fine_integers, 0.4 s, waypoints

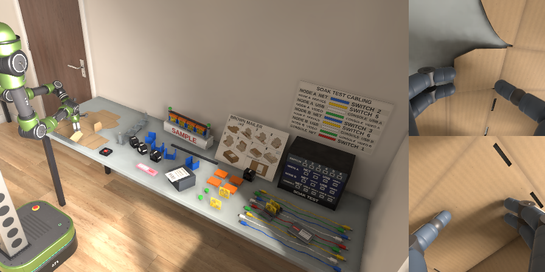R 484 -42 20, 4 -4 -100, -62 -79 1, 72, tips 0 -45 146, 12 44 147, -12 45 147. L 575 146 20, 0 -15 -99, 4 -99 15, 47, tips 0 30 130, 12 -33 132, -12 -34 132. Base. Camera -584 -1607 1143, 74 41 -54, 52 -85 7
48371,-4239,1985,29417,-10128,746,7246,0,-4480,14563,1151,4435,14650,-1152,4516,14681,57539,14617,2036,29905,669,-6,4688,0,3036,12967,1152,-3321,13215,-1151,-3402,13243,0,0,0

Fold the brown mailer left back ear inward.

47938,-4345,541,29386,-10091,704,7339,0,-4750,14623,1151,4468,14657,-1152,4174,14856,57575,12013,5109,29859,680,-55,3069,0,3059,12976,1152,-2355,12891,-1152,-2336,12834,-2,-5,-3
